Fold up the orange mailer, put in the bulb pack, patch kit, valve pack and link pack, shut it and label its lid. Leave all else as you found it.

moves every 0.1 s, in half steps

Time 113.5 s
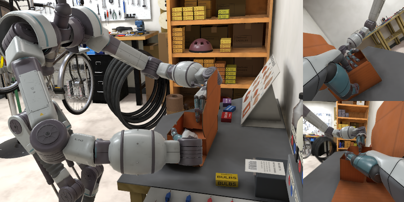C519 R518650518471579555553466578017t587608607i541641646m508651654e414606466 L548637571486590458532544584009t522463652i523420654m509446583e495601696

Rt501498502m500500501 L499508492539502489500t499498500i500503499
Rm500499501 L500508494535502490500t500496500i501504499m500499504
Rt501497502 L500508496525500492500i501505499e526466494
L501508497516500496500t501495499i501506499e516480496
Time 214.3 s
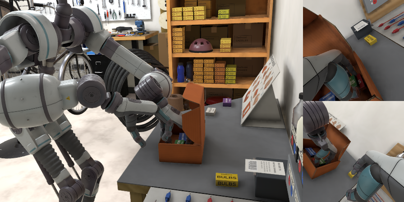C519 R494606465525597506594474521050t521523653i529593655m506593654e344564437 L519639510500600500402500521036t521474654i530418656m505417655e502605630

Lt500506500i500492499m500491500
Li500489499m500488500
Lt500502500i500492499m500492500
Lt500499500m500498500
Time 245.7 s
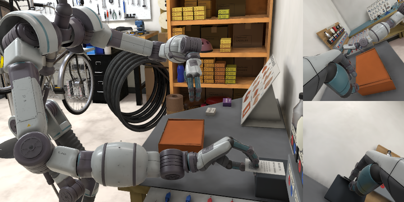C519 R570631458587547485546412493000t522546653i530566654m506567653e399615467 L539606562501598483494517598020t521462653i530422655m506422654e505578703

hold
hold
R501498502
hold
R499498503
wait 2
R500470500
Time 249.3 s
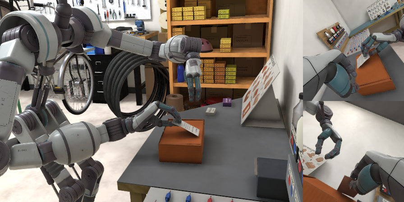C519 R517618525592539495539408498000t522547653i530563653m506565653e361617464 L539606562501598483494517598020t521462653i530422655m506422654e505578703

R484534504500500496500
R492522501
hold
hold
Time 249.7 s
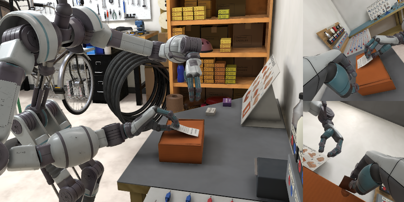C519 R514623526593537495537407498000t522547653i530563653m506565653e359619466 L539606562501598483494517598020t521462653i530422655m506422654e505578703

hold
hold
L491514456504502500500
L485526413511504500500e538512412
L479536383513508499500e546514383
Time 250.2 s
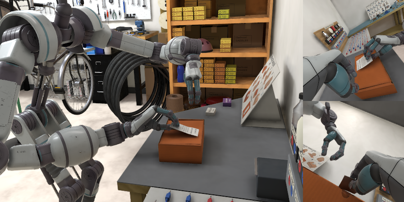C519 R514622526593537495537407498000t522547653i530563653m506565653e359619466 L538608555500599485495515599020t521462653i530422655m506422654e508579695

L482534385514506499500
R500500500 L481534387513506499500
L480532392511506500500
L480536407509506501500
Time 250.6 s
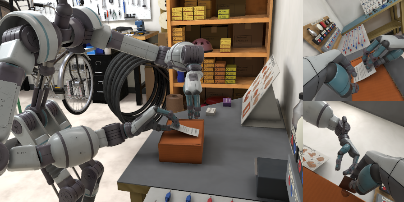C519 R515623526593537495537407498000t522547653i530563653m506565653e359619466 L535614535500600494499506600020t521462653i530422655m506421654e515582670

L480538424506504500500
L484542450
L487542473501500497500e496514478
L493538492
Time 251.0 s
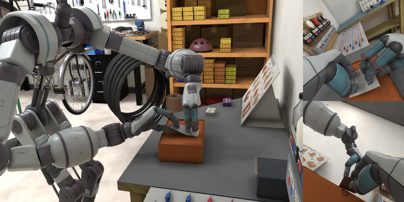C519 R515623526593537495537407498000t522547653i530563653m506565653e359619466 L531624521500600499502501600020t521462653i530422655m506421654e515585658

L497528499
L498518501
hold
Lt502501501m500500501
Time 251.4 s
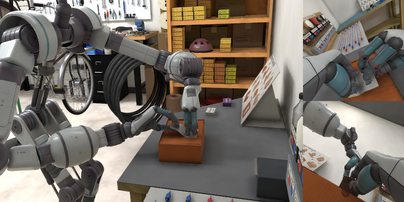C519 R514623526593537495537407498000t522547653i530563653m506564653e359619466 L530625521501600498502502600019t520462653i530422655m506422654e515586658

hold
Rt501509497i500492497m500497498 Lt503501501
R502498499t500505499i500496499m500498500 Lm500499501
R502494499500500504500t500501500i499500500m500500501 Lt504501500
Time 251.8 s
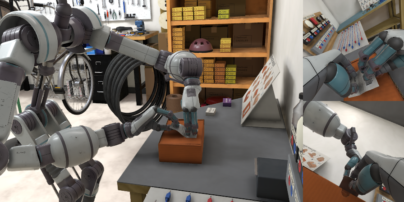C519 R514622526593537495537407498000t522547653i530563654m506564653e359619466 L530625521501600498502502600019t520462653i530422655m506422654e515585658

R504492500500500506500t500499500i500501500m500501500
R506490500500500506500
R504492499500500506500t500499500i500501500m500502500 L499516503
R500492500500500506500i500502500m500502500 Lt505501501i500499500
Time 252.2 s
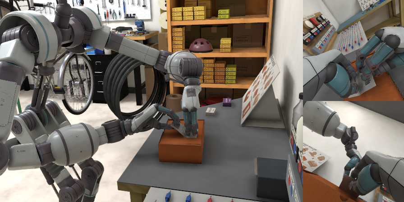C519 R515621526591541495541409497000t521545654i530565654m506565653e360618465 L530625521501600498502502600019t520462653i530422655m506423654e515586658

R492492501500500506500t501496499i500506500m500506500
R482490503500500506500t501492499i500511501m500510501 Lm500498502
R474490504500500506500t501492498i500512501m500511501
R466492507500500506500t501495498m500508501
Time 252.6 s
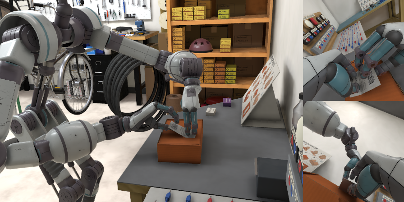C519 R513620526589545495545411497022t521533654i530575654m506575654e359616463 L530625521501600498502502600019t526462654i530422655m506424654e515585658

R461494509501500508500t501500498e479476480 Lm500496502
R460496507501500508500t500502499i500502500m500502500 Lt497502500m500497501
R469496504500500506500t500504499 L503516501t495503500
R482500503t499505499 Lt494503500m500497500
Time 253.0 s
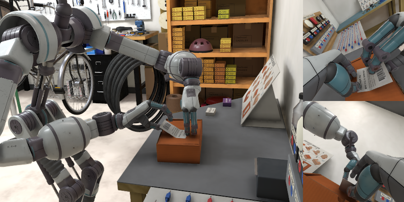C519 R506619528587549495549413497027t522531653i530579655m506579654e355612460 L530625521500600499501501600018t526461653i530422655m506422655e515585658

Lt494504501
Rt499505499 Lt493504501
Rt499505500 Lt493504501
Rt499505500 Lt492504501
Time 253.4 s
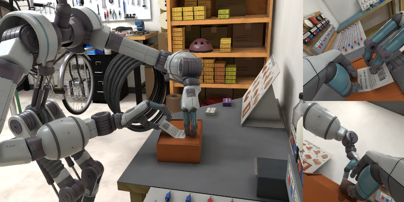C519 R505619528587549495549413497025t522534653i530579655m506579654e354612460 L530626521500600499501501600019t525461653i530421655m506420655e515585658

Rt499505500 Lt492505501m500500501
Lt491505501
hold
Rt500500501 Lt491505500
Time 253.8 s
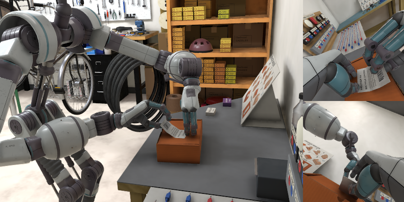C519 R505619528587549495549413497021t521538653i530579655m506579654e354612460 L530625520500600499501501600020t522462653i530421655m506421655e515585658

hold
Ri500498500m500499500 Lm500501499
Rt501504500i500495500m500496500
R504504499t501506500i500495500 L506514504
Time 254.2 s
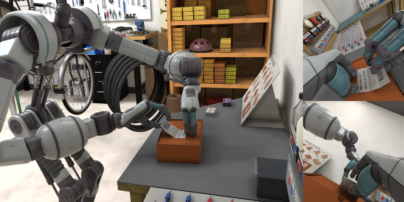C519 R505619528587549495549413497021t521538654i530578655m506579654e354611460 L530625521500600499501501600021t519463653i530421655m506421655e515585658

R504506499t500506500i500495500m500496501 L505502507t496504501
R504508499t500506500i500495500m500496500 L505490513t497503501
Rt500506500i500495500m500495500 L507486534t499503501
R500504500t500506500i500494500m500494500 L507486555t503499500
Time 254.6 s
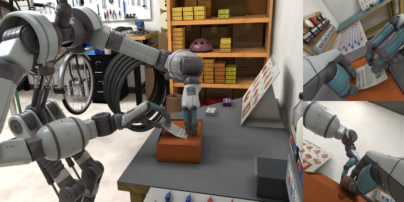C519 R505620528587549495549413497008t521545654i530572655m506573655e354612460 L530624522500600499501501600024t516466654i530421655m506422654e515585661

Rt500506500i500494500 L506492575t505497499
Ri500495500m500495500 L505498578
Rt500503499i500497499m500499499 L506506569t503498500e488492567
Rt501507497i500495498m500498499 L504514554
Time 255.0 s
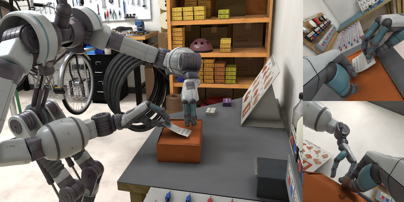C519 R505620528587549495549413497000t521549654i530567656m506568655e354612460 L532623537501600498501502600021t520463653i530421655m506422654e513584675

Rt501512495i500493497m500498498 L503520533
Rt501513495i500493497m500496498 L502526516
Rt501512496i500492497 L501518504
L501516502
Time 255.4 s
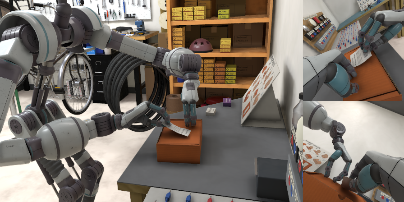C519 R505620528587549495549413497000t522551653i530566655m506568654e354612460 L532625543501600498502502600020t522462653i530421655m506422654e511584679

Lt500501500
hold
Lt500502500
hold
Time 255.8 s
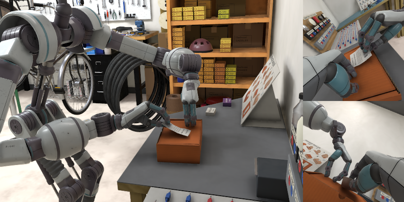C519 R505620528587549495549413497000t522550653i531566655m506568654e354612461 L532626543500600499502501600019t521461653i530421655m506422654e512584679

Li500501500
Lt500503501
hold
R503502497 Lt500498500i500503499m500501500
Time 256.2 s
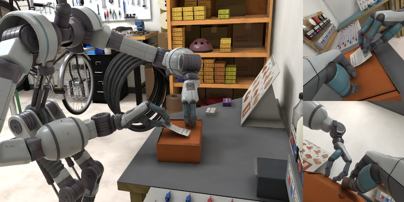C519 R505620528587549495549413497000t522550653i531566655m506568654e354612461 L532626543500600499502501600019t521461653i530422655m506422654e511584679

Lt501494499i500505499m500502500
R502502499
Lt500502501i500497501m500499501
R502502499 Lt500503501m500498500
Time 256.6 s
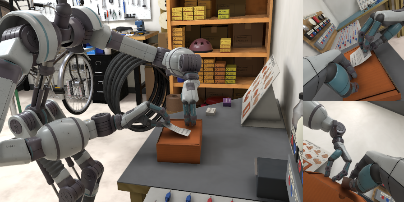C519 R505620528587549495549413497000t522550653i531566655m506568654e354612461 L532626543501600499502501600016t521460653i530424654m506423654e511584679

Lt500504501
R506498498499500503500 Lt500504501m500498500
R510492498500500506500
R514486497499500509500
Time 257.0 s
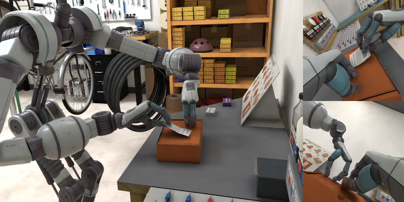C519 R506620527586551495551414497000t522550653i531566655m506568654e355611460 L532626543501600499502501600019t521461653i530423655m506421654e512584679

R514484497500500511500 Lt500504501m500501500
R514484499500500511500
R516484498502500510500 Li500498500
R512490497501500508500
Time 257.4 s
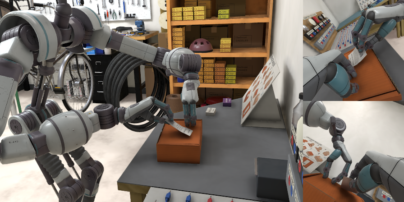C519 R509616527582557495557418497000t522550653i531566655m506568654e359609457 L532626543500600499502501600019t521461653i530422655m506422654e512584679

R506494498
Lt500505502i500500499
R502500499 Li500501500
hold
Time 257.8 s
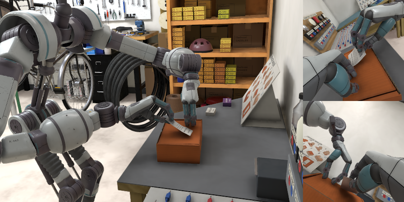C519 R509616527581558495558419497000t522550653i531566655m506568654e360608456 L532625543501600499502501600019t521461653i530421654m506422654e512584679

R504502499499498498500 L503512501
R509508496501492491500 L504494500
R512514493501486482500 L509474501t500506501
R512520491500484478500e473522519 L519460499t500503500
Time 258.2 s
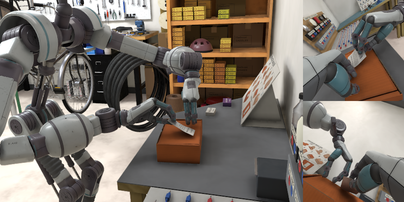C519 R511617526586552501552414500000t522550653i531566655m506568654e358609457 L534622543500600499502501600024t521466655i530422655m506422654e512583679

R506522493499486477500e474528526 L529462497t500498499
R503526497500492478500 L541472494t500496499
R502526499501496480500 L547478494
R500518500 L533488496
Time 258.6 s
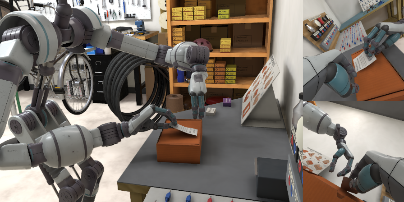C519 R511622526592539505539408502000t522550653i531566655m506568654e354615463 L541617542500600498502502600021t521463654i530422655m506422654e514580676

L514496499
hold
hold
hold
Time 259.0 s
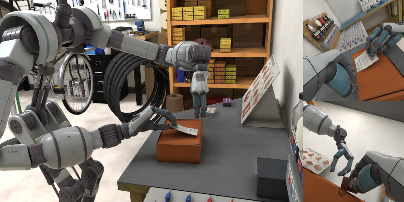C519 R511622526592539505539408502000t522550653i531566655m506568654e353616464 L542616542500600498502502600020t521463654i530422655m506422654e515580676

hold
hold
L497500499
hold
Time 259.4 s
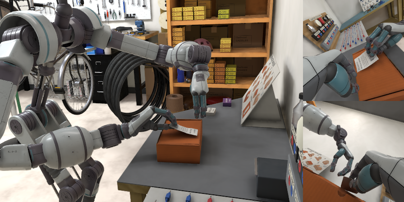C519 R511622526592539505539408502000t522550653i531566655m506568654e353616464 L542616542500600498502502600020t521463654i530422655m506422654e515580676

hold
hold
R498502501504498499500 L480504467e506500476
R494502500507498497500 L459506435e508504449
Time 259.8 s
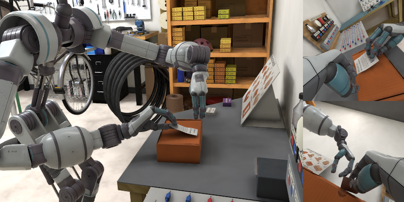C519 R511622526592538506538408501000t522550653i531566655m506568654e353616464 L539617538500600498502502600020t521463654i530422655m506422654e515580674

R493504499510496498500 L444508413e509510430
R492502497510496498500 L448510418500498500500e506512433
L459520437
L474528461
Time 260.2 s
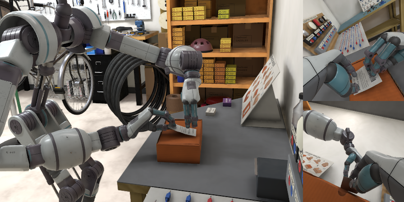C519 R510622526592537510537407497000t522550653i531566655m506568654e352615464 L530620523500600499501501600020t521463654i530422655m506422654e516582661

L484534481
L492532490
L498528494
L499524498
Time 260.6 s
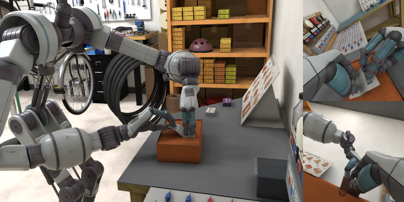C519 R510622526592537510538407497000t522550653i531566655m506568654e352615464 L529625521500600498501502600020t521463654i530422655m506423654e515585659

L500516500
Lm500499501
Lm500499501
hold
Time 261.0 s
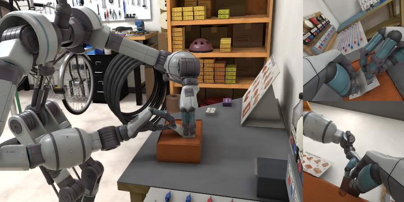C519 R510622526592537510537407497000t522550653i531566655m506567654e352615464 L528625521501600498501502600020t521463654i530422655m506423654e515586659

Lt500499499m500498501
Rt501506498i499496498m500498499
R502498499501500502500t501500500i500499500m500501500
R504496500500500504500t500499500i500501500 Lt500498500
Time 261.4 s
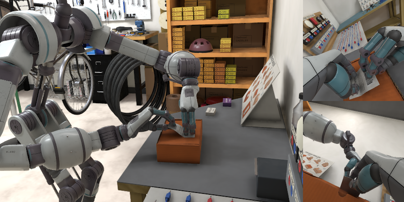C519 R510622526592538510538408497000t522549653i530567655m506568654e352615464 L528625521501600498501502600021t521464653i530422655m506423654e515586659

R506496500500500504500t500499500m500501500
R506498500500500504500t500499500i500501500m500501500 Li500502500m500499501
R504500499500500504500t500499500i500502500m500502500 Lt501494499i500504499m500501500
R504498499500500504500t501494500i500505500m500505500 Lt501492498i500505498m500502499
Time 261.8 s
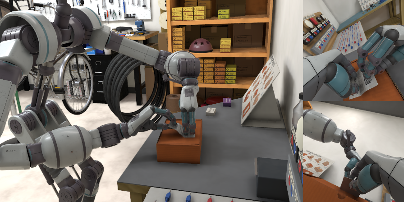C519 R511621526591540510541409497000t521548653i530568655m506569654e353615463 L528625521501600498501502600020t521463653i530423654m506423654e515586659

R506496498500500504500t501489500i500509500m500509500 Lt501494499i500503499m500501500
R506494500500500504500t501485499i500511500m500511500 Lt500497499i500501500
R506494500500498504500t500482499i500512500m500512501 Lt500499500i500499501
R506494500500498504500t500482499i500511500m500511501
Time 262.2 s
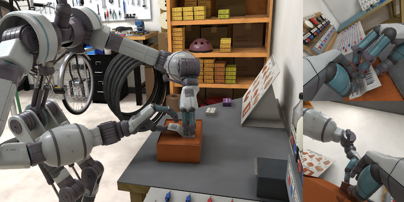C519 R511620526590543510543410498031t522531652i530581655m506583654e354614462 L529626521501600498501502600013t522459652i530426654m506424653e515586659

R506494500500500504500t500486499m500507500 Lt500501501i500498501m500499501
R504494500t500491499m500502500
R504496500500500504500t500496500 Li500497501
R504498499t501500501 Lt500502500
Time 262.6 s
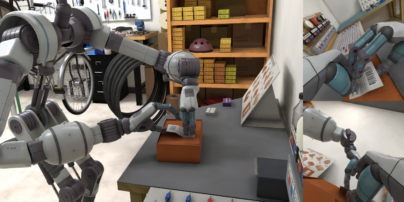C519 R512619526589545510545411498046t521520652i530586655m506587655e355613461 L529625521501600498501502600013t522458653i529426654m506424654e515586659

Rt501503501i499500500
Rt501505501 Li500497500
Rt500505501 Lt499502501m500498501
Rt500505501
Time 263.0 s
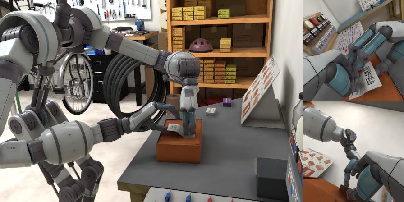C519 R512619526588546510546411498042t522524653i530587655m506586655e355612460 L529626521501600498501502600014t522459652i529424654m506424653e515586659

Rt500505501
R498500501t500504500 Lt500503501
R494500500t500503500
R490502502t501502500
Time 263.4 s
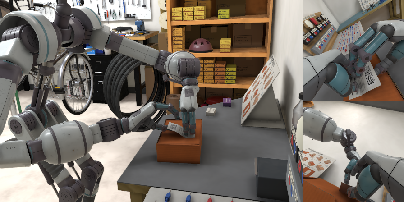C519 R512619526588546510546411498037t521529653i529587655m506586655e355612460 L529625521501600498501502600015t522458653i529423654m506424654e515586659

R492502501
R494502500
Rt501502499 L501514502
R498500501
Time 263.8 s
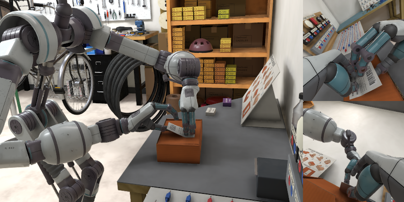C519 R511619526588545510546411498037t521529654i529587655m506586655e354612461 L528625521500600498501502600015t522459653i530423654m506424654e515586659

hold
hold
R490500502
R482500503
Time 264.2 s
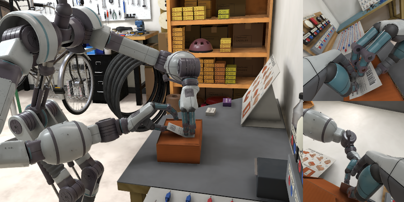C519 R510619527588546510546411498038t520529653i529587655m506586655e353612461 L528625521500600498501502600015t523459653i530423654m506424654e515586659

R477500503t502502500
R475498503
Rt502502499
hold
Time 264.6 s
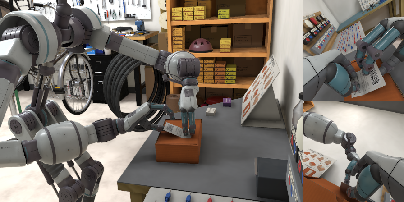C519 R507619527589545510546411498038t522529653i529587655m506586655e351611460 L528626521500600498501502600016t526459653i529423654m506423654e515586659

hold
R497498499t499500500
hold
L503516501
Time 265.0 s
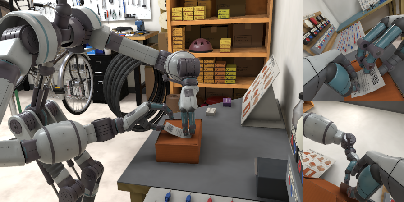C519 R506619527588546510546411498037t522530653i529587655m506586655e350611460 L528626521500600498501502600016t526459653i529423654m506423654e515586659

L503520501
L503526501
L503530501
R502504499 L503532501
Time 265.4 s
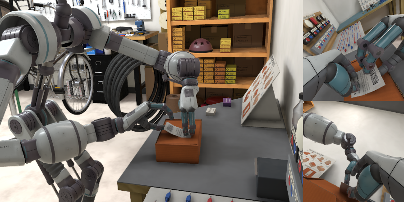C519 R506619527588546510546411498037t521530653i529587655m506586655e350611460 L528626521500600498501502600016t525459653i529423654m506422654e515586658

R499504498
R497504499
R496504500
R496504500
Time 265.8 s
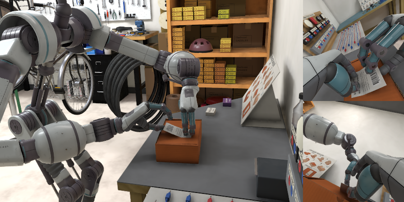C519 R504619528588546510546411498037t521530653i529587655m506586655e349610460 L528626521500600499501501600016t525459653i529423654m506422654e515586658

R496504500
R497504499
R497506499
R497504497
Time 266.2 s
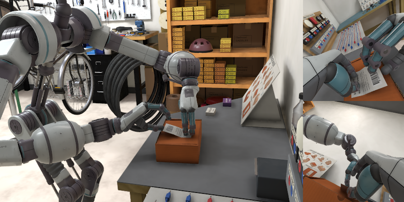C519 R503619528588546510546411498037t521530653i529587655m506586655e348610460 L528626521500600499501501600016t525459653i529423654m506422654e515586658

R495504498
R497502499
hold
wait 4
R505504496
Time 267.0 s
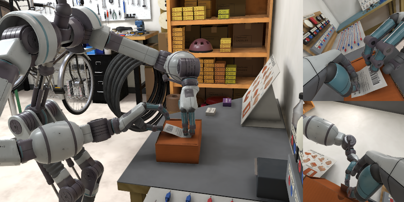C519 R502619528588546510546411498037t521530653i529587655m506586655e347610460 L528626521500600499501501600016t525459653i529423654m506422654e515586658

hold
R506504498
hold
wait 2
Re496506506
